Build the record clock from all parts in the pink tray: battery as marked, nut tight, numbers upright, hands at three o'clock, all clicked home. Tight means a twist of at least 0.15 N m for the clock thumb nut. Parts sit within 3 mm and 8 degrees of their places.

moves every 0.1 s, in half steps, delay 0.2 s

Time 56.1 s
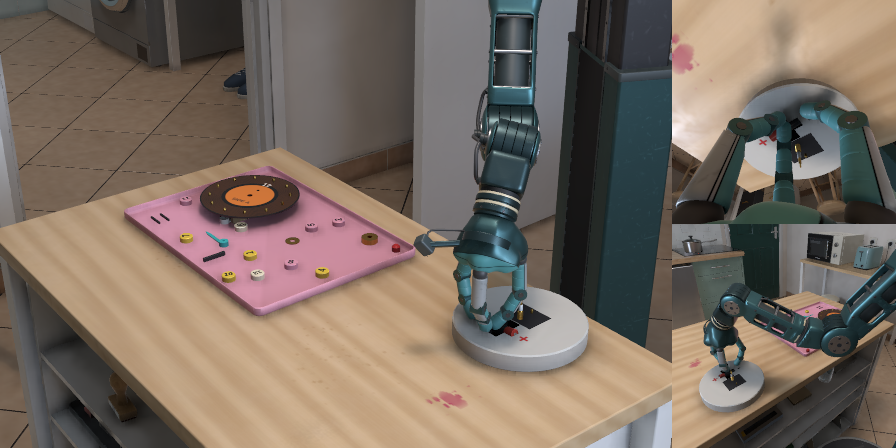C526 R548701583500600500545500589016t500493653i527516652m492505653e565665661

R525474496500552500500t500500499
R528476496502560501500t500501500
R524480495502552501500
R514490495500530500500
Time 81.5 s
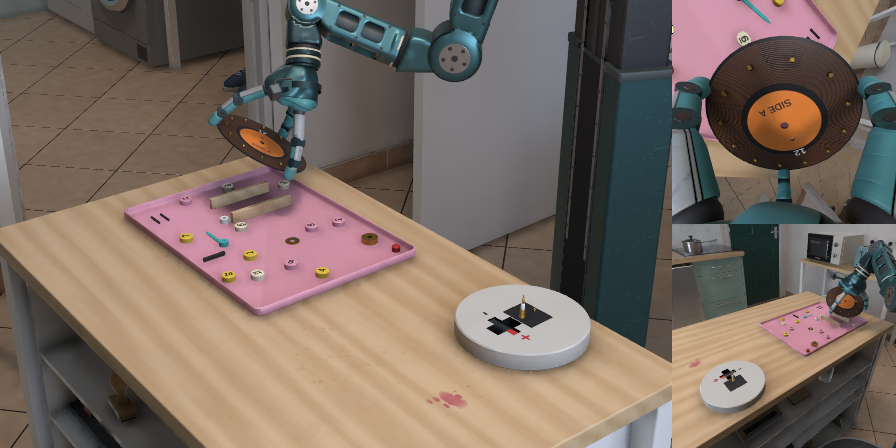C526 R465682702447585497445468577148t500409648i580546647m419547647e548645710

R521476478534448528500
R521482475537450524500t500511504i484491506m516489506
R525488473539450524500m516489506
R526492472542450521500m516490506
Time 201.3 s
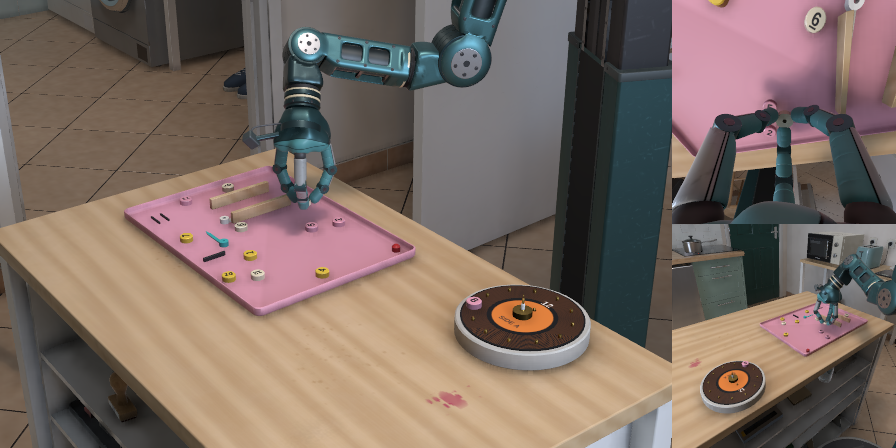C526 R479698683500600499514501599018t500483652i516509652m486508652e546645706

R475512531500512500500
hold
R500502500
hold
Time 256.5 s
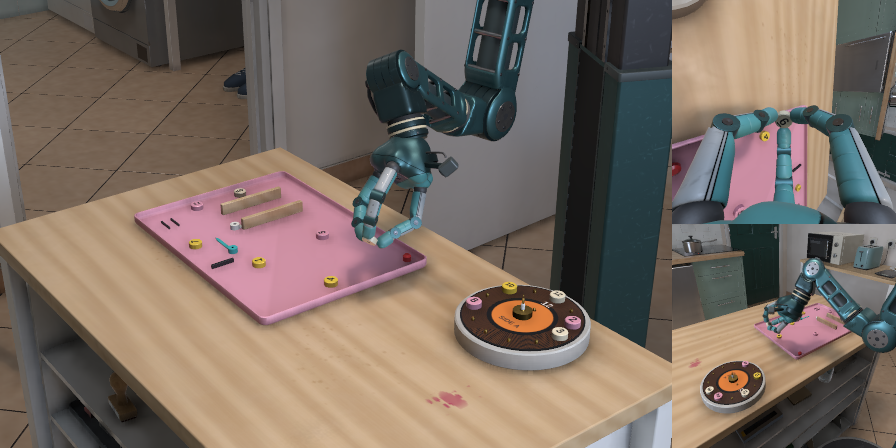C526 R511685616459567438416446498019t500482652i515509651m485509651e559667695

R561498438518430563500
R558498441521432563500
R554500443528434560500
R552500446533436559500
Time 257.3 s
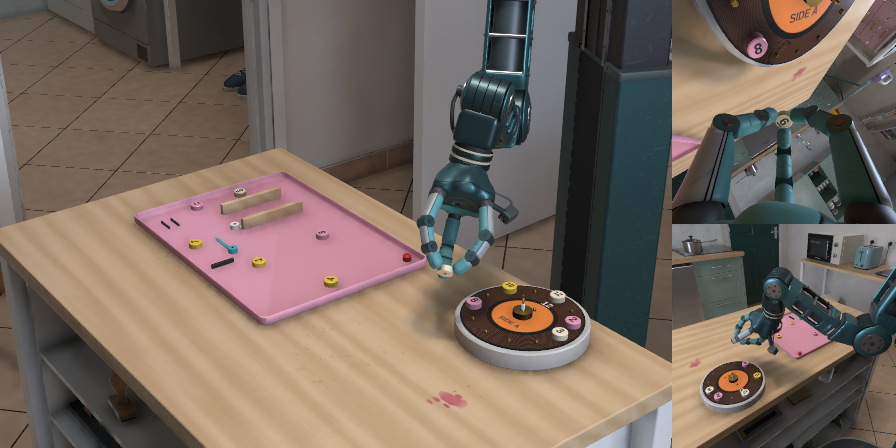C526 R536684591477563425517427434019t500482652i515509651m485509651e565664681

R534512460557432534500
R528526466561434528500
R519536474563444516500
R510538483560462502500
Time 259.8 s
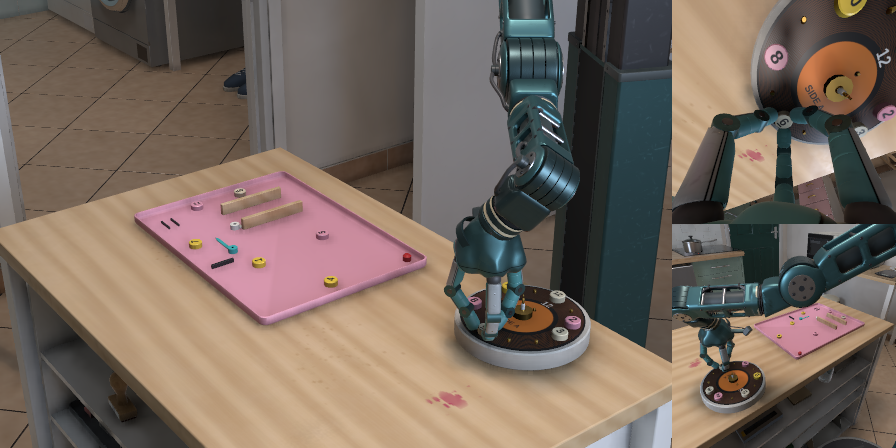C526 R547700580500600500588500452020t500482652i516509652m484509652e567629636

Rt500501500i500499500m500499500
R500500500t500499500i501500500m499500500
Rt500498500i501501500m499501500
R500496500t500498500i502501500m498501500
R500486500t500497500i502501500m498501500
R498476503t500494500i506503500m495503500
R488470516500496500500t500492500i508505500m493504500
R476472537500490500500t500493500m493504500
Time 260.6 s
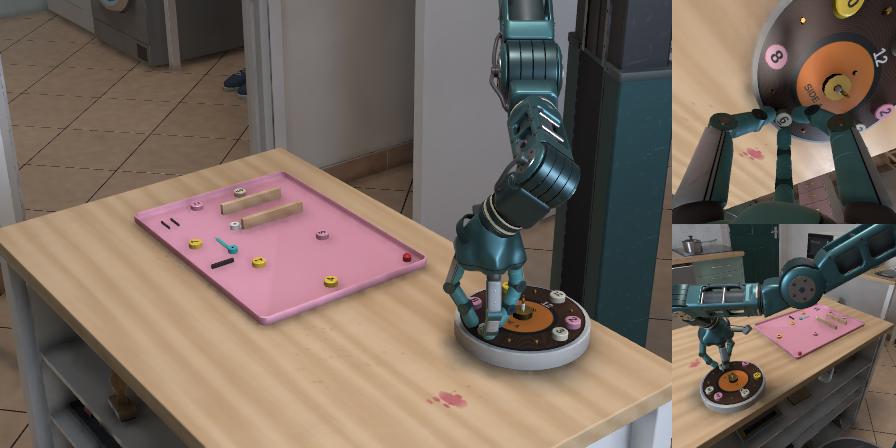C526 R547698580500600500588500452027t500478652i518511652m481511652e567631637

R458482564500486500500
R442492589500486500500
R430500605500488500500
R427500610502490501500
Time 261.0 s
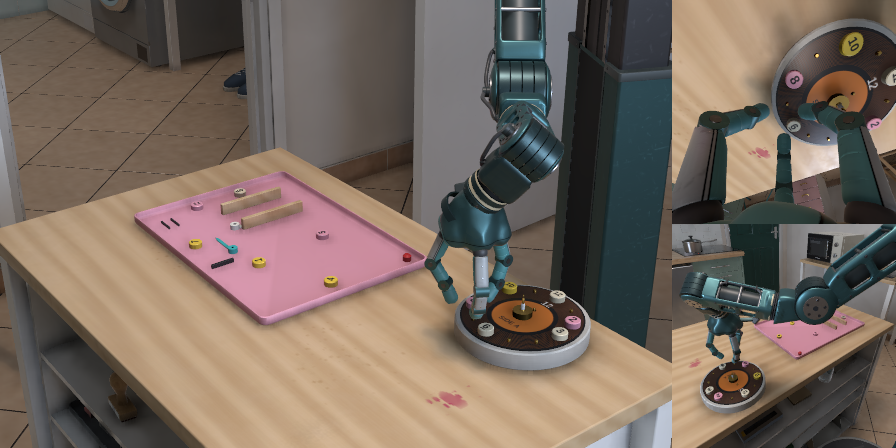C526 R541694588500600499591500458041t500471652i525514652m475514652e565641645

R427500610502496501500
R427500610502502501500
R425502609500510500500
R425502609500514500500
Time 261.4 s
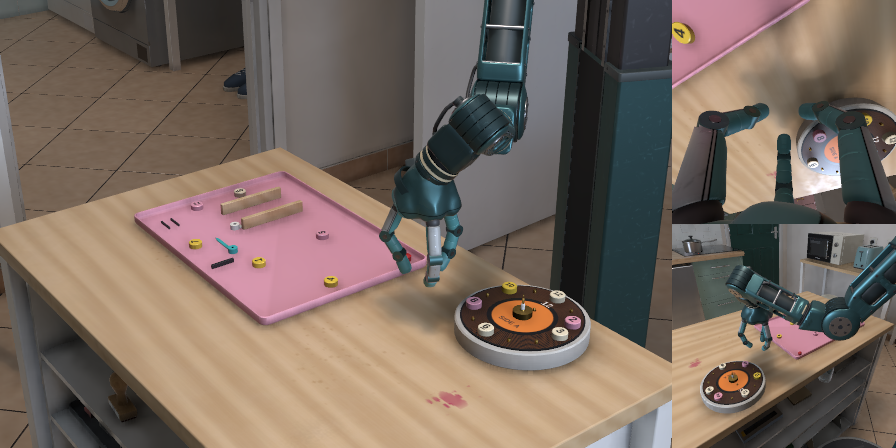C526 R525694613500600499593500463042t500471652i525514652m475515652e559657667

R427500610503520500500
R427500610503524500500
R428500608502530501500
R428500608502532501500
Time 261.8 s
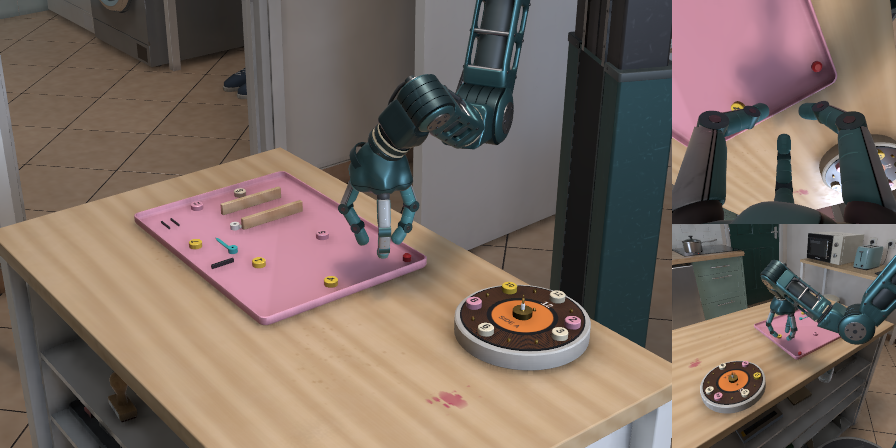C526 R511694633501600500588499453042t500471652i525514652m475515652e556662677

R427500610502536501500
R426504607502536501500
R443524585502530501500
R464550553502520501500
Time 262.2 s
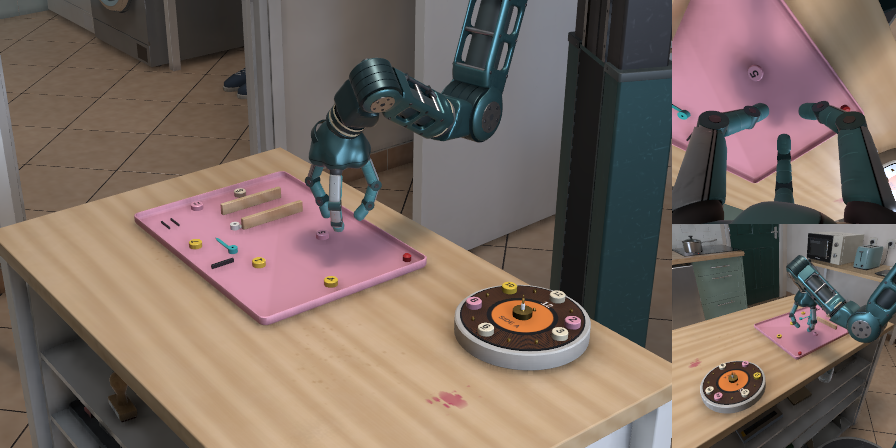C526 R494694658501600499573499431042t500471652i525514652m475515652e550664688

R484546525502510501500
R494522508
hold
hold
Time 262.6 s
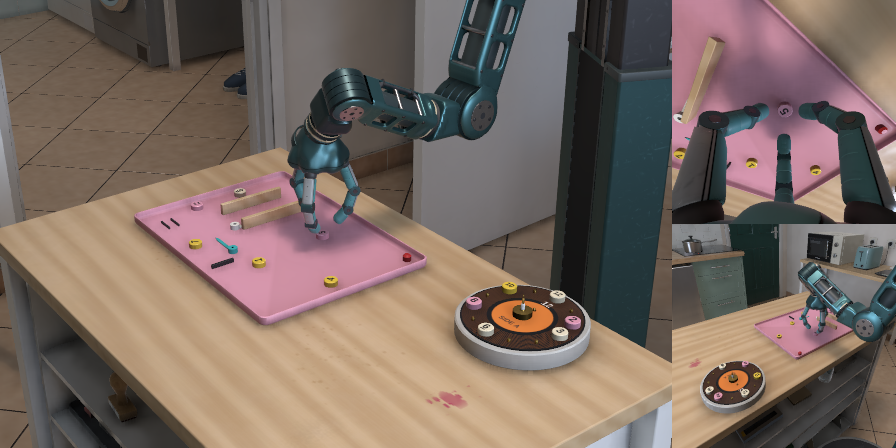C526 R490702666501600500566499425042t500471652i525514652m475515652e550664691

R503510500t500501500i499499500m501500500
R504520501t500504500i496498500m504498500
R504524501
R503520500t500504500i496498500m504498500
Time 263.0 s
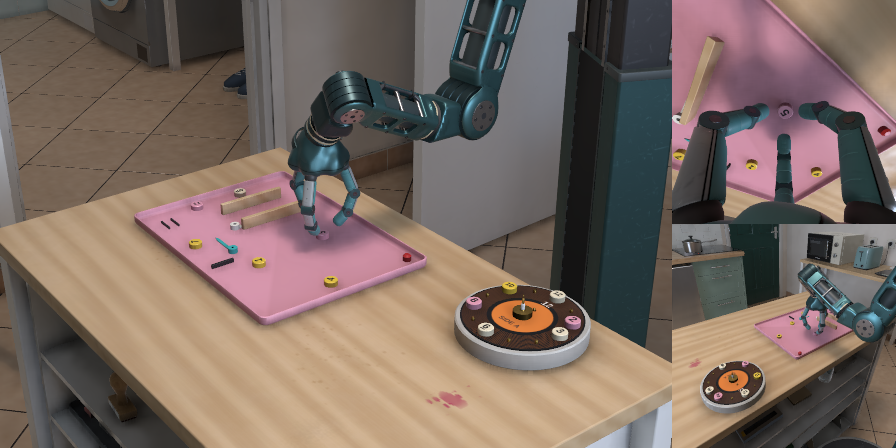C526 R490703666500600500566500425041t500471652i525514652m475514652e550665691

R501520498t500504500i496498500m504498500
R500518500t500504500i496498500m504498500
R500514500t500504500i496498500m504498500
R500516500t500504500i496498500m504498500
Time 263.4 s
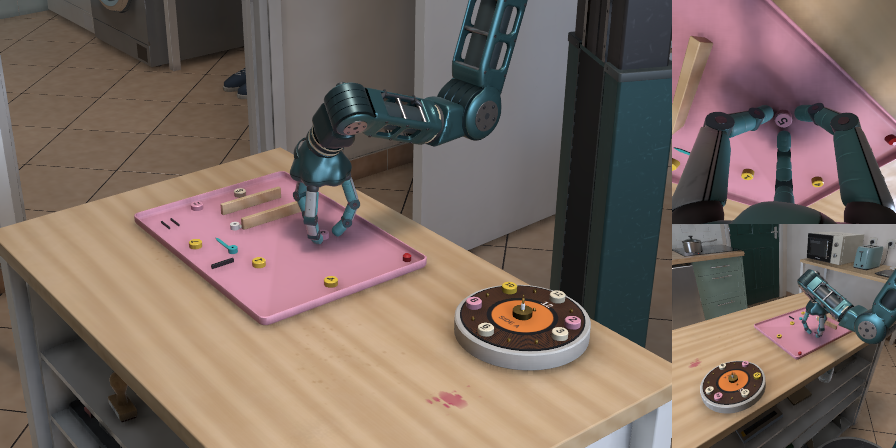C526 R490707666500600500566500425029t500478652i519511652m480511652e552665692

Rt500504500
Rt500504501i497498501m503498501
Rt500504501i497498501m503498501
Rt500502500m503498500
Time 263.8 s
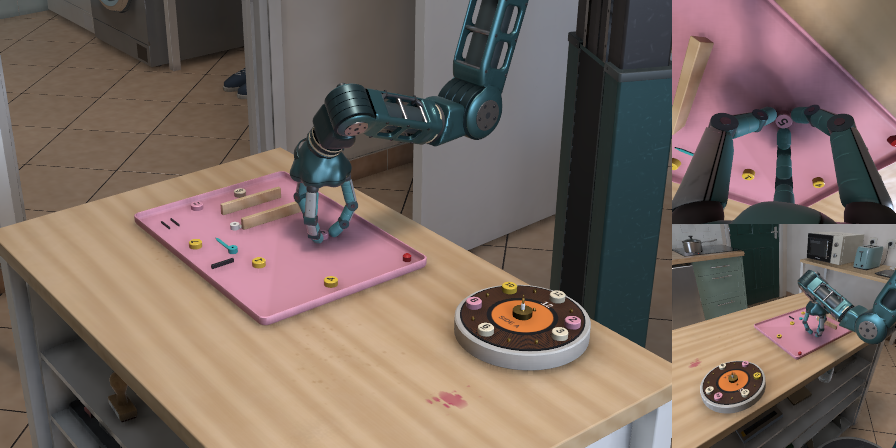C526 R490707666499600500566501425021t500481652i516509652m484509652e552665692

Rt500502499i498499499m502499499
Rt500503498i497498498m504498498
hold
hold
R503504500
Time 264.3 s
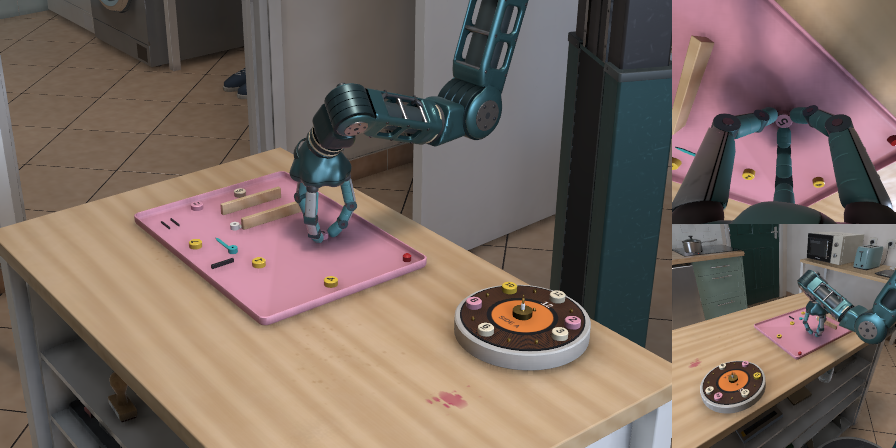C526 R490707666499600500566501425018t500482652i515509652m485509652e552665692

R503492500497500500500
R503470502487504521500
R505448504476514542500
R509440504466540547500
R509444502457562538500
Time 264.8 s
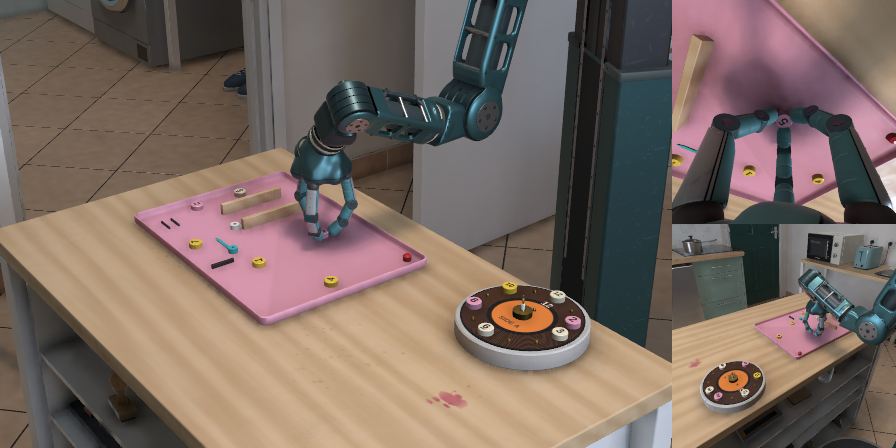C526 R490704666490599495564502423019t500482652i515509652m485509652e558667696

R508452496449572529500
R508458489443570527500
R515462483434564526500
R521464478427558521500
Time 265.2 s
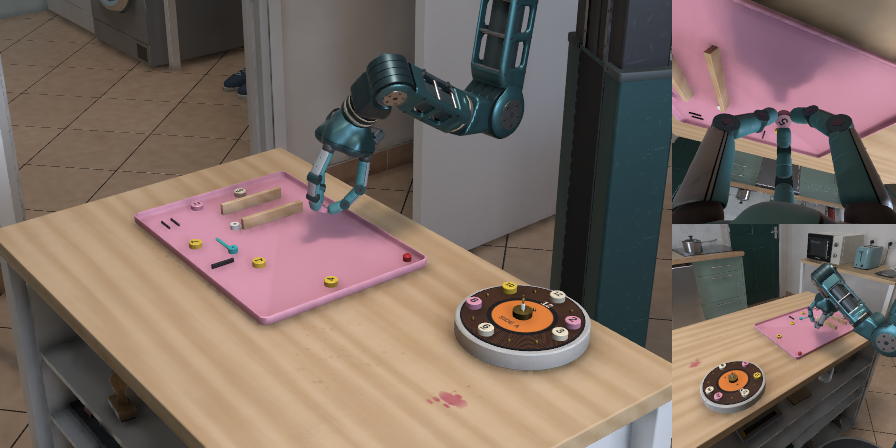C526 R491693665462590478533492406019t500482652i515509652m485509652e563668701

R526472472423552510500
R530482463421548496500
R532492454422546478500
R534498450425544460500
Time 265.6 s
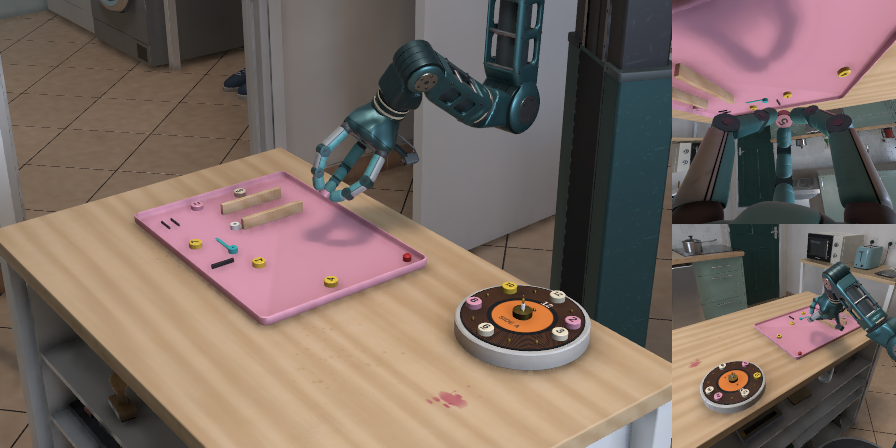C526 R495685659436564459495442419019t500482652i515509652m485509652e573669710

R536500444428540449500
R540498442431538445500
R542498436438538439500
R544500433445536433500
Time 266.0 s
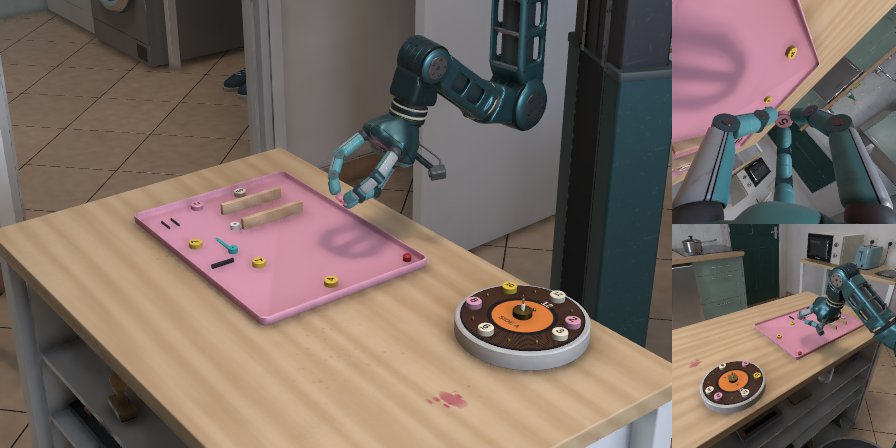C526 R502684648438557447455418464019t500482652i515509652m485509652e574669710

R547502426456538425500
R549502420470540419500
R554504410492540417500
R556506407513540418500
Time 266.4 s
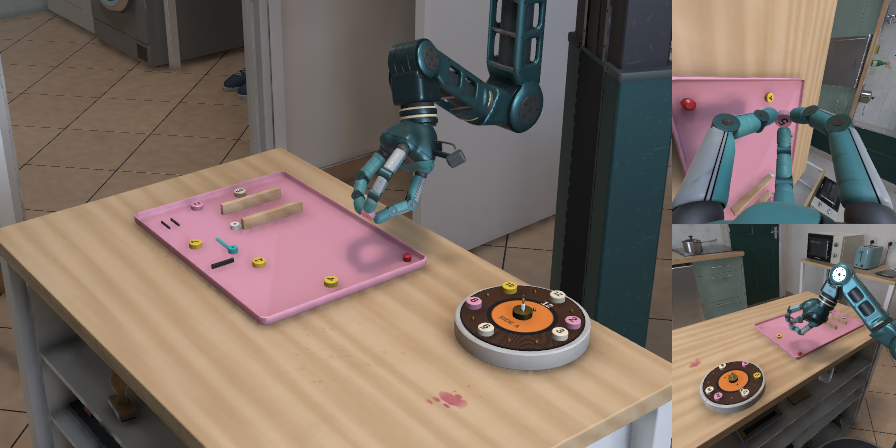C526 R513684634451565441417445508019t500482652i515509652m485509652e569669706

R558510401534540423500
R559512397550538432500
R560512398558532448500
R559510402560526462500
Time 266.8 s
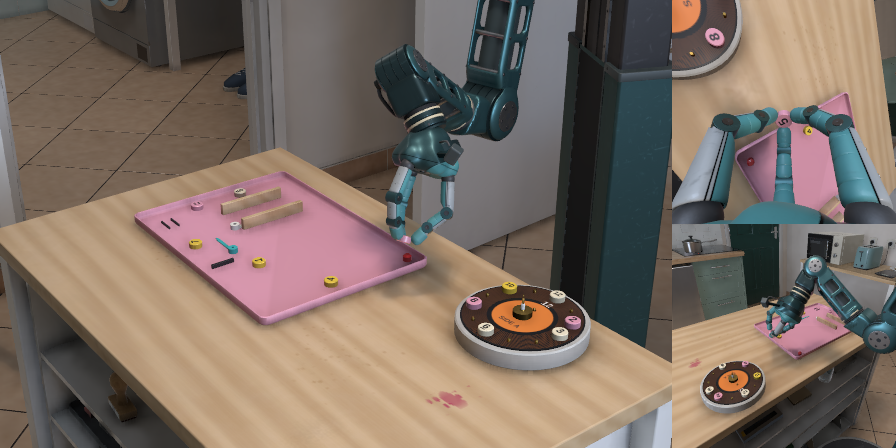C526 R525687616479590463406492532019t500482652i515509652m485509652e554664685

R565506401545518476500
R573502394521512488500
R579500389505502496500
R577500388500494500500
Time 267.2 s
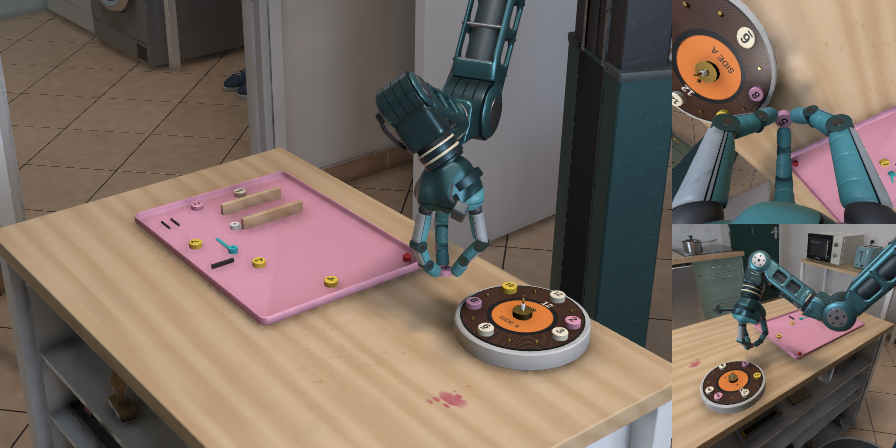C526 R539689596500600500411500546019t500482652i515509652m485509652e550651660

R561522406497492500500
R539556437496492502500
R517558470
R504532491
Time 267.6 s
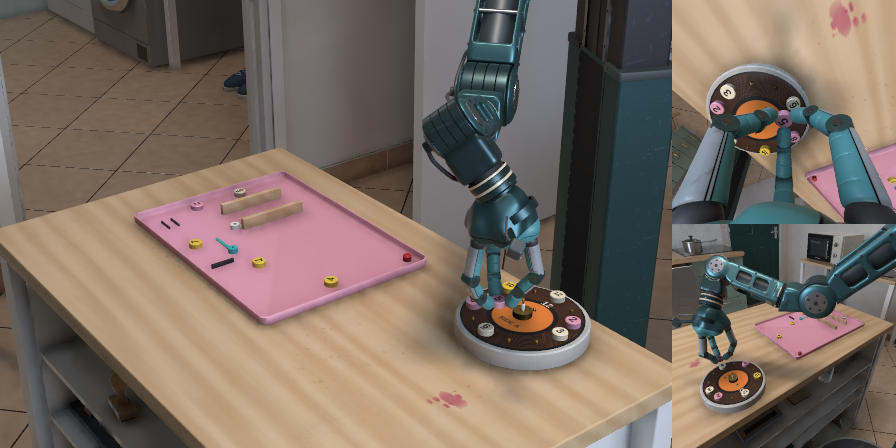C526 R553692576501600501410500544019t500482652i515509652m485509652e555640646

hold
hold
hold
hold
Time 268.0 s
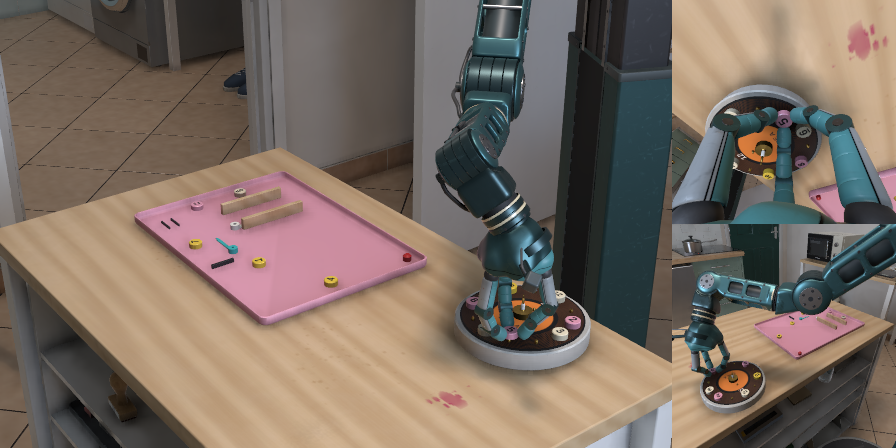C526 R555698574500600500410500543019t500482652i515509652m485509652e555640645

R498500499
R497500498
hold
hold
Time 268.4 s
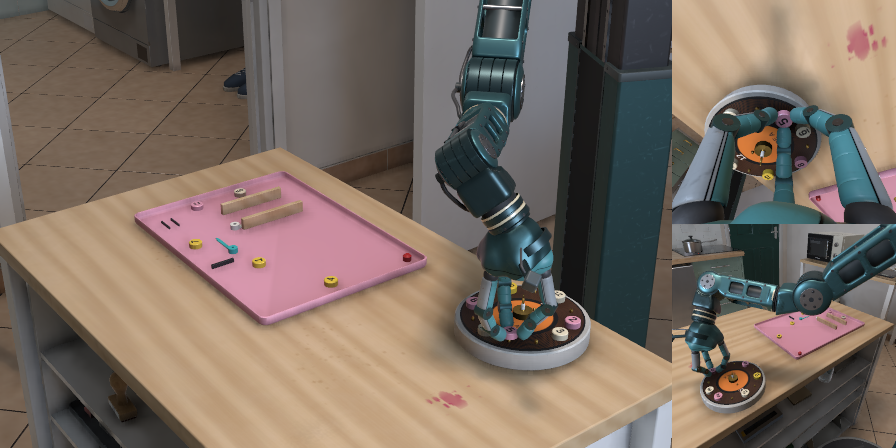C526 R554698574500600500410500543019t500482652i515509652m485509652e555640646

hold
R502504501
R503506502
R503510502
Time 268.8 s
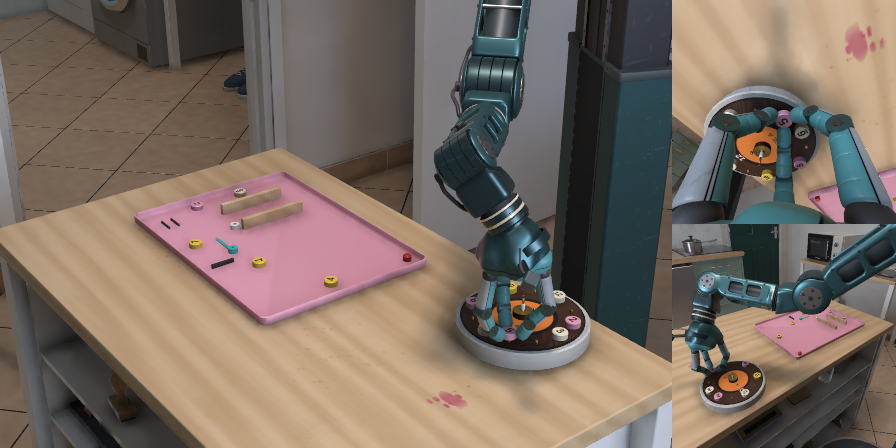C526 R554698574500600500410500543019t500482652i515509652m485509652e555639645

R502512501
Rm504499498
hold
hold
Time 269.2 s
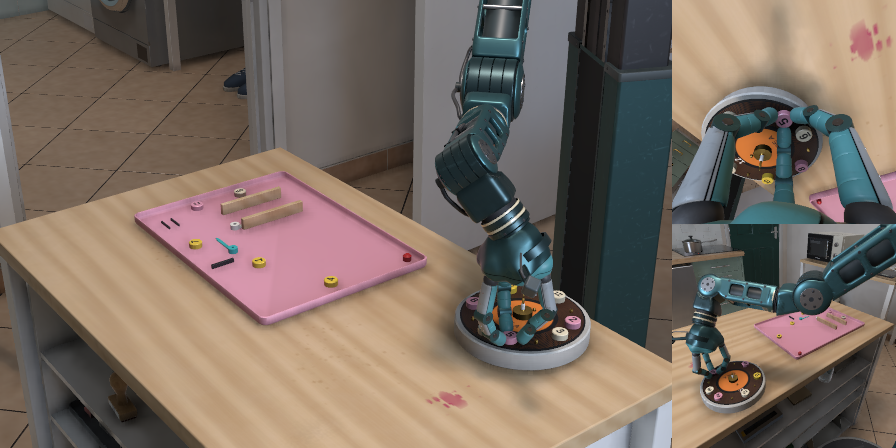C526 R555700574500600500410500543019t500482652i515509652m485509652e555640645

Rt500501499i498499499m502500499
R500500500t500499500i499500500m500500501
R500498500i501501500m499500500
R500496500t500498500i502501500m499501500
R500486500t500498500i502501500m498501500
R500478500t500497500i503502500m497502500
R500474500t500497500m497502500
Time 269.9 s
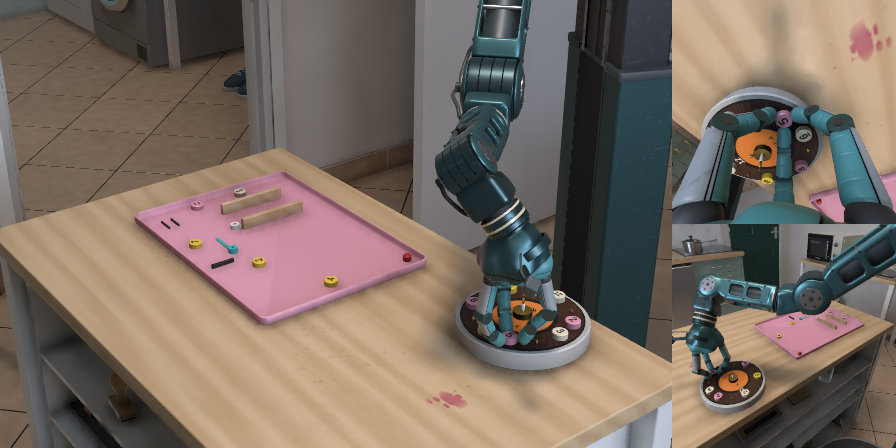C526 R555700574500600500410500543022t500481652i517510652m484509652e555640645

R500478500
R499486502m498501500
R500494500
hold
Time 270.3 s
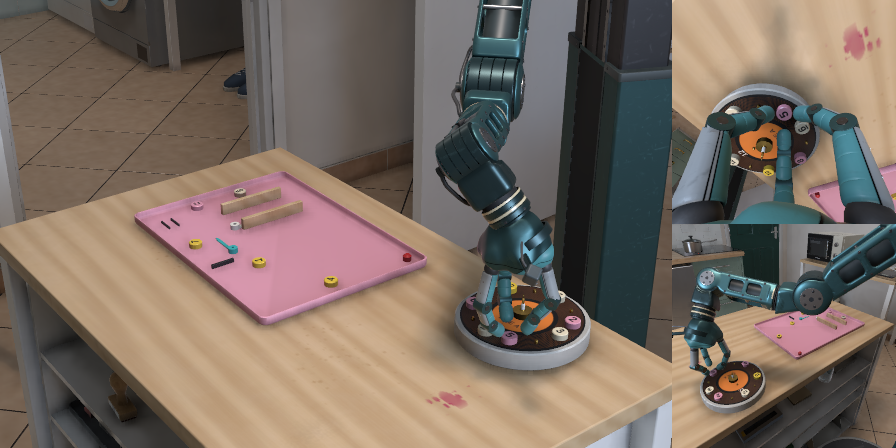C526 R555695574500600500410500543028t500477652i519511652m481511652e555640645

hold
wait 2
R500500503
hold
hold
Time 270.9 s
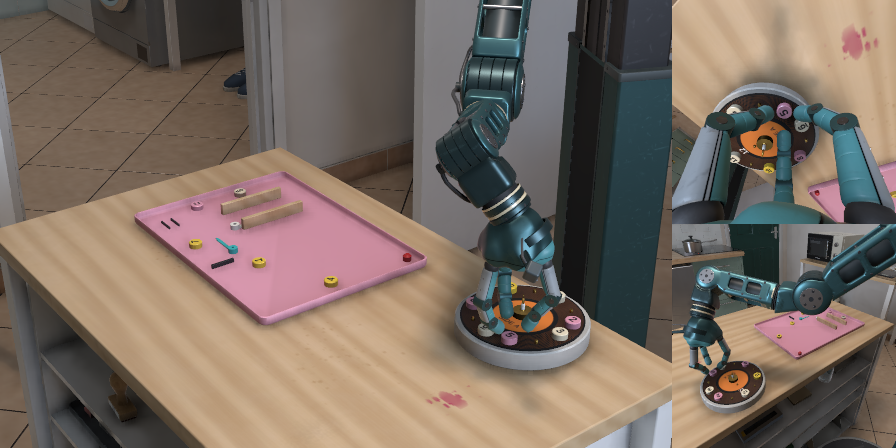C526 R555695574500600500410500543029t500477652i519511652m480512652e555640645

hold
R464496536500518500500t500502500i498499500m502499500
R428494571500538500500t500504500i496498500m504498500
R406496597501550498500
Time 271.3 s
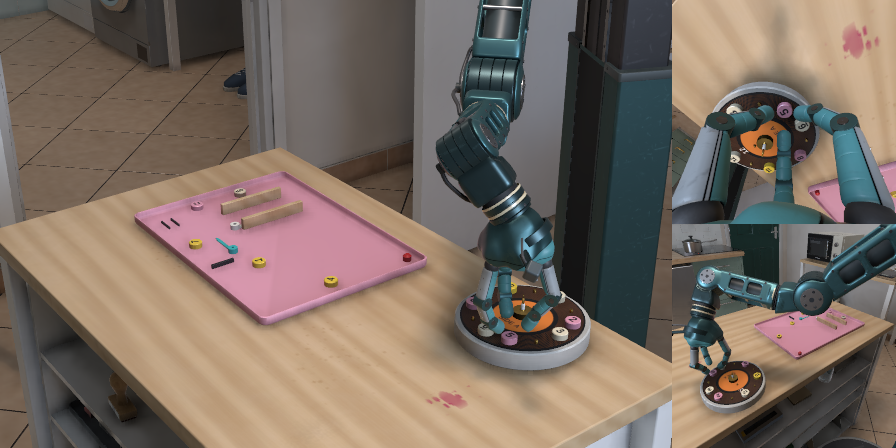C526 R554695574500600500410500543029t500477652i519511652m480512652e555640646

R404498601500552500500t500504500i496498500m504498500
R405500599500552500500t500499500i499500500m501500500
R406502597500550500500t500510496i486492493m514492493
R406502595503550500500t500501500i498499500m502499500
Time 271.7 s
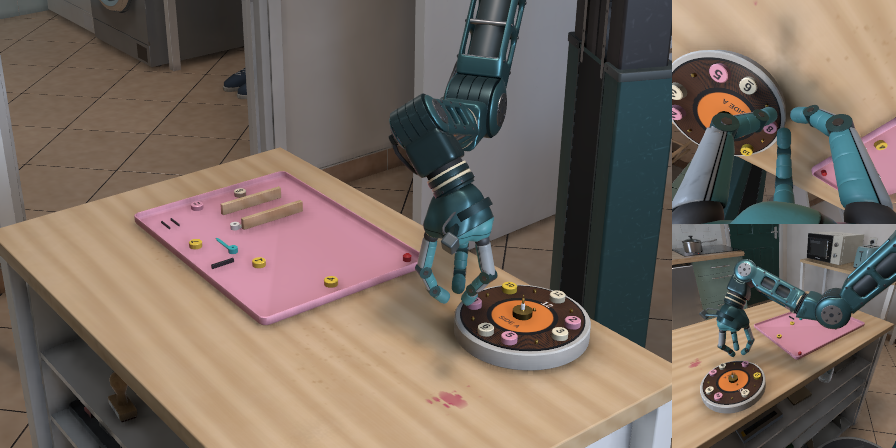C526 R533694596500600499433501574020t500482652i515509652m484509652e550655666

R405502596503550500500t500508496i489494494m511494494
R403500598502550501500t500520489i476486482m524486482
R403500598502550501500t500500501i500500501m501500500
R405500596502550501500t500500501i497498499m503498499
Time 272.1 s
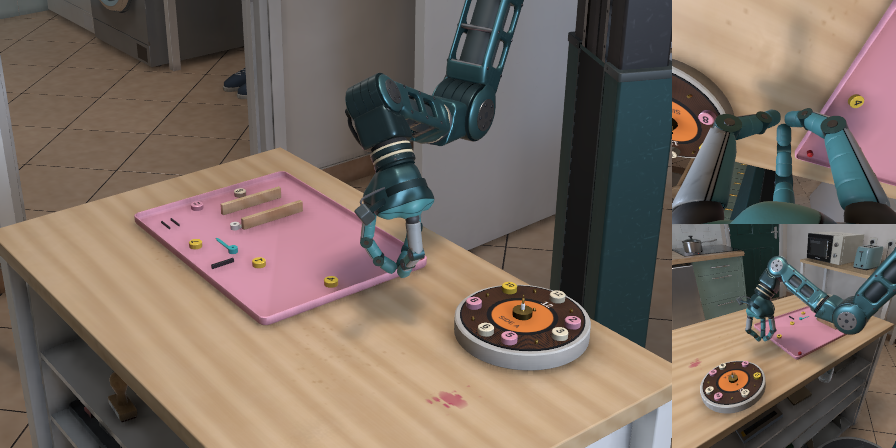C526 R516694613501600499459501591002t500489649i507504648m493504648e547659676

R406500595502552501500t500493504i508505504m492505504
R406500595502550501500
R405502596502550501500
R405500596502550501500m498501502
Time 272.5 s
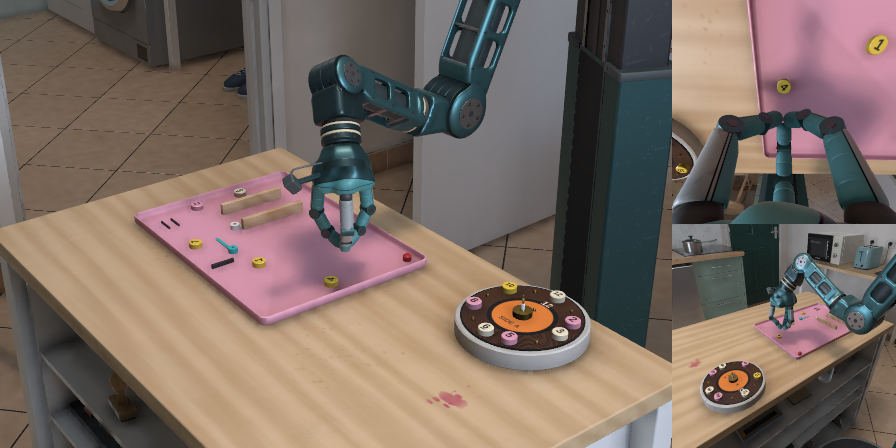C526 R494694635501600500499500600010t500486652i511506651m489507651e544662688

R405500596502550501500
R405500596502550501500
R406500597502550501500
R405500596502552501500
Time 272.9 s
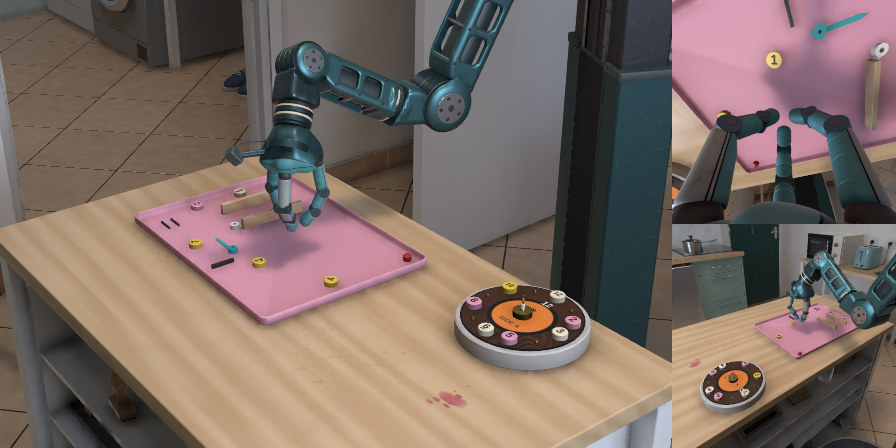C526 R475694655501600500534500594015t500485652i514508652m486508653e537661694

R405500596502550501500
R405500596502550501500
R405500596502550501500
R406500595500550503500
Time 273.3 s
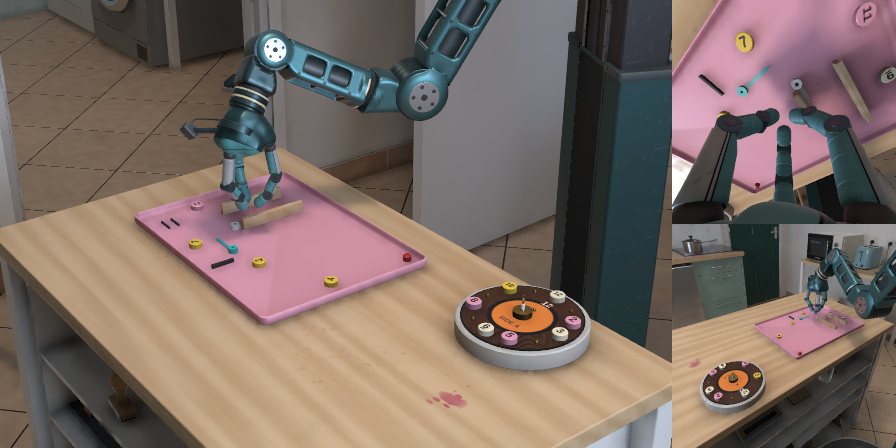C526 R458694673501600500561500579015t500485652i514508652m487508653e531658698

R411504591500548503500
R431526571502540501500
R455546544502528501500
R480540520
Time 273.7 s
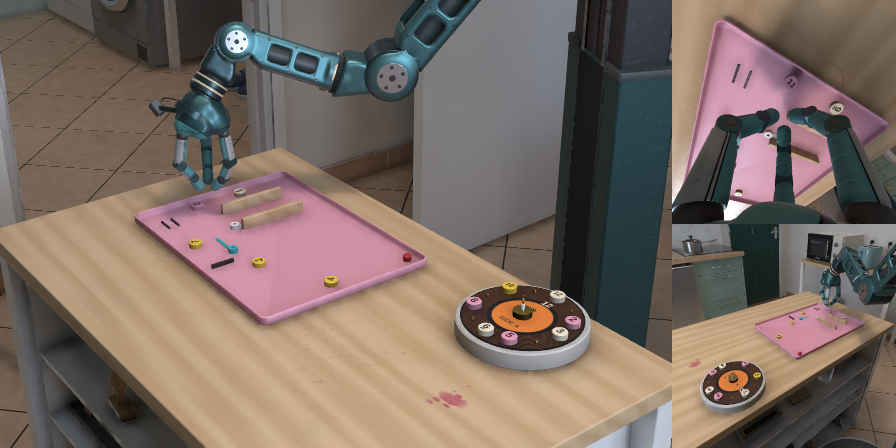C526 R438696693501600500586499551015t500485652i514508652m487508653e517650705

hold
R500502497
hold
R501500498500500500500
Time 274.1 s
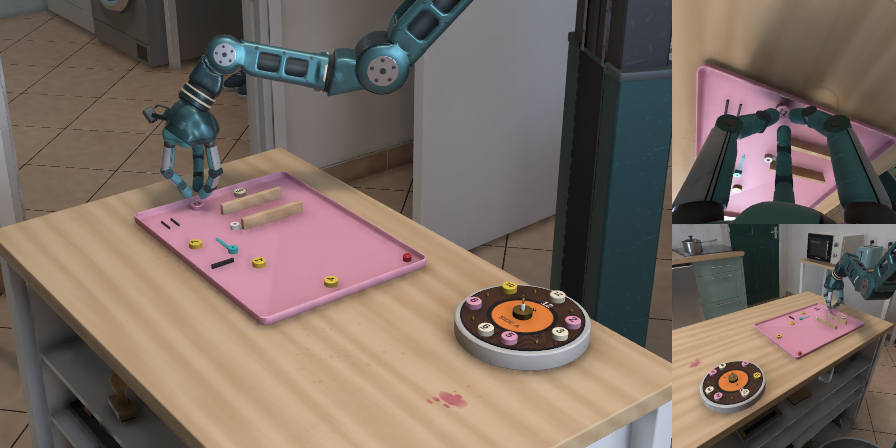C526 R435701696500600500589500546015t500485652i514508652m487508653e516649706

R500502500
R500510500
R500516500
R501520498
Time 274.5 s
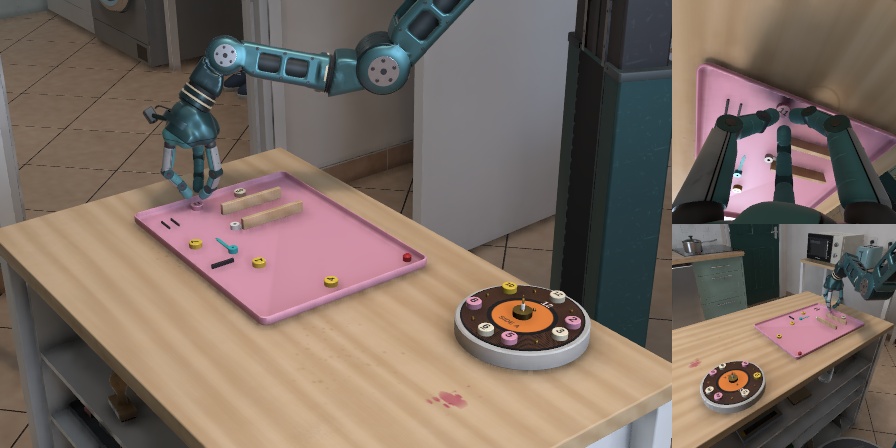C526 R435702696500600500589500545015t500485652i514508652m487508653e516649706

R500520497
R500516500
R500508497
R503504485
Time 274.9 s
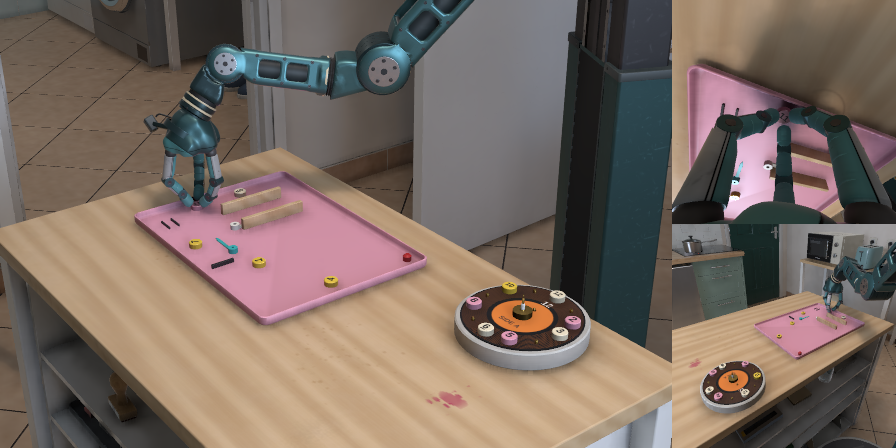C526 R435706696500600500589500546015t500485652i514508652m487508653e516649706

R508502469
R511502458
R509502457t500499500
R509502457i499500501
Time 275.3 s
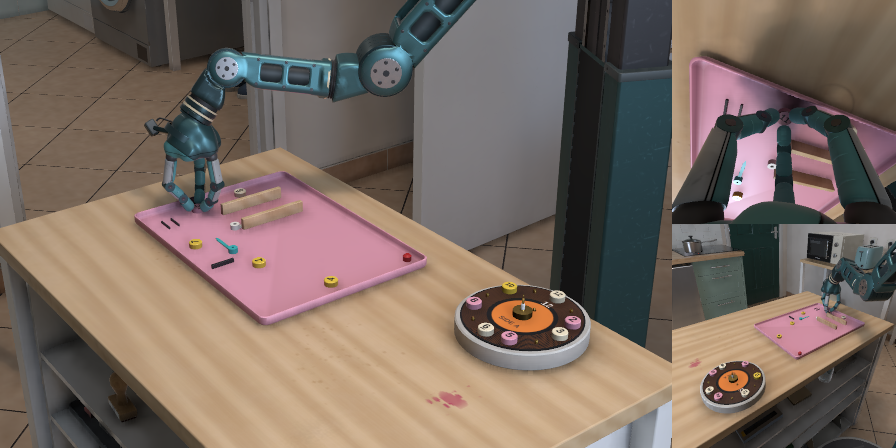C526 R436706691500600500589500546015t500485652i514508652m487508653e517650704

R510502460
R510502460
R508502462
R505502474
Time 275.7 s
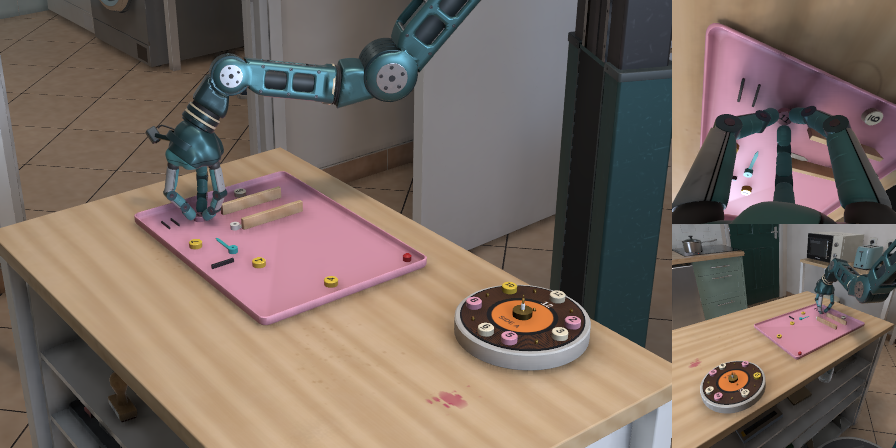C526 R438706682500600500589500545015t500484652i514508653m487508653e519650700

hold
hold
hold
Rt500501500
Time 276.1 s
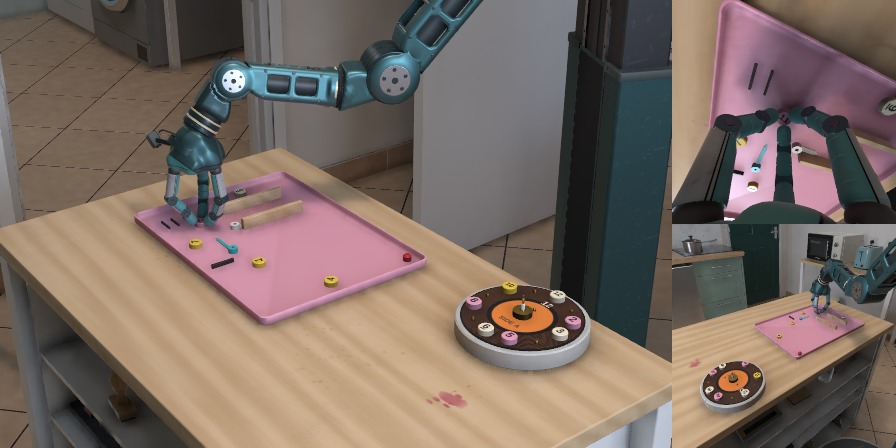C526 R438706679500600500589500546015t500484652i513508653m487508653e519650698

Rt500500501i501500499m499500499
R500498500t500494500i506504499m494504499
R500490500t500487500i513507499m489507499
R500482500500496500500t500485499i513507500m489506500
R500476500500488500500t500492500i508504501
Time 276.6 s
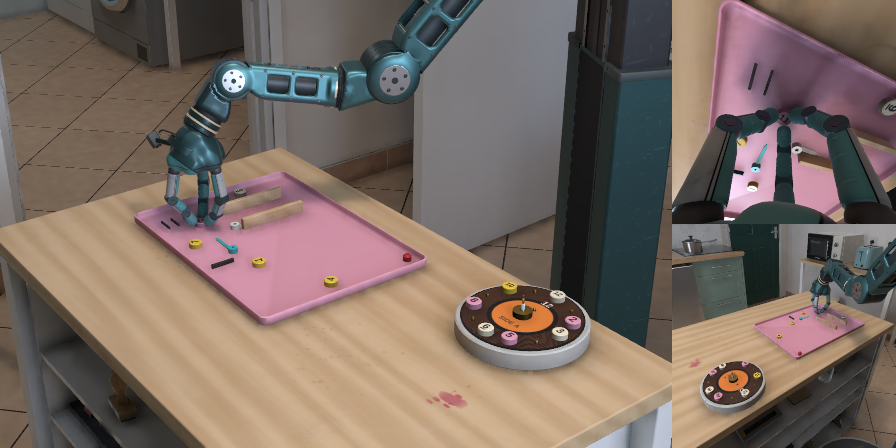C526 R439706679500600500589500546018t500483653i514508652m485508652e519650698

R499480502499486502500t500498500
hold
Rt500501500i499500500
R500500500
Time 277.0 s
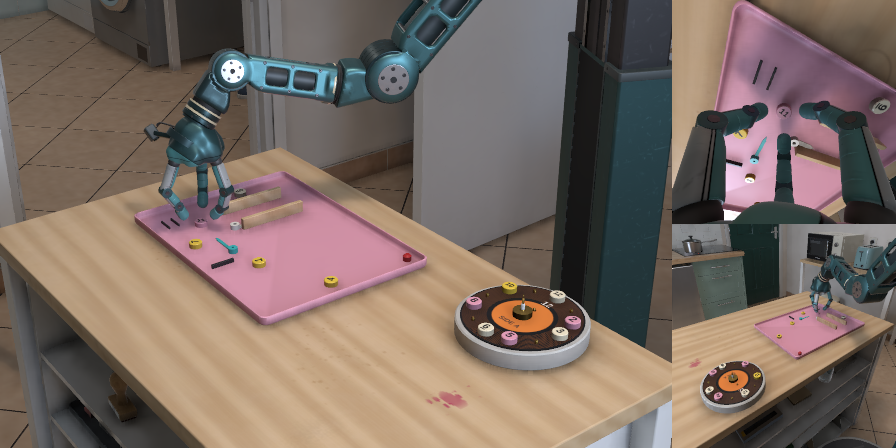C526 R438702679500600500586500552043t500470652i526515653m475515652e519650699

hold
R500506500t500505500i495497500m504498500
R500516500
R500522500t500505500
R500522500t500505500i495497500m504498500
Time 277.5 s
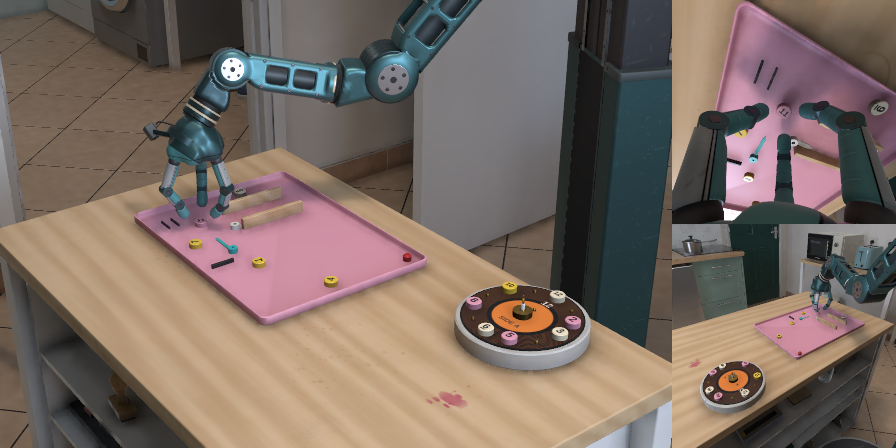C526 R438702679500600500586500552041t500472652i525514653m475514652e519650699

R500520500t500505500m504498500
R500518500t500505500i495497500
R500514500t500505500i495497500m504498500
R501514498t500505500m504498500
